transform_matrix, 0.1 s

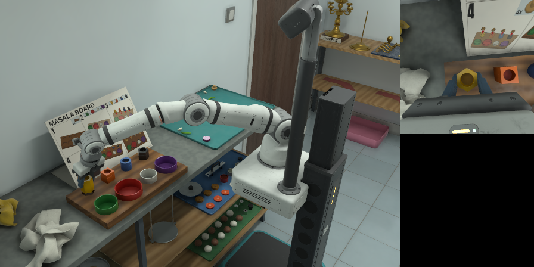R 533 630 83, 35 0 -94, 0 -100 0, 42. Base. Camera -558 1334 1043, 52 -68 -52, -79 -61 1
matrix: 0.936 -0.004 0.352 0.533 -0.004 -1.000 -0.002 0.630 0.352 0.000 -0.936 0.083; gripper: 0.042
base: 0.000 0.000 0.000

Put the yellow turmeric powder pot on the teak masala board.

matrix: 0.936 0.006 0.352 0.532 0.006 -1.000 0.002 0.630 0.352 0.001 -0.936 0.079; gripper: 0.032
